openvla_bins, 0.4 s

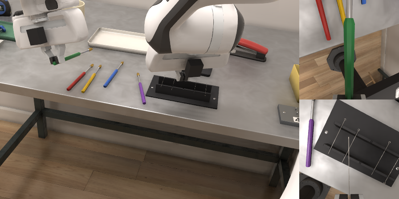R 84 -60 866, -13 68 73, 96 -9 25, 3. L -226 -99 835, 18 94 29, 88 -2 -48, 8. Camera 516, 8 -83 -56

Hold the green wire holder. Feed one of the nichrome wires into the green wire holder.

125 130 116 132 80 96 19 145 148 92 101 181 124 0
